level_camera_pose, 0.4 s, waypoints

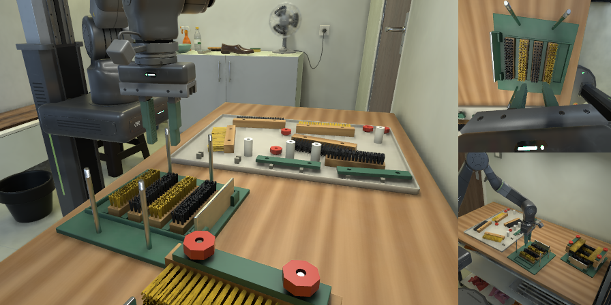R -112 177 502, 0 100 0, -98 0 22, 31. Base. Camera 301, 0 38 92, 100 1 0
R472544375500600500402500522031 B500500500

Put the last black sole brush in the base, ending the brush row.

R491538382500600500400500493031 B500501500
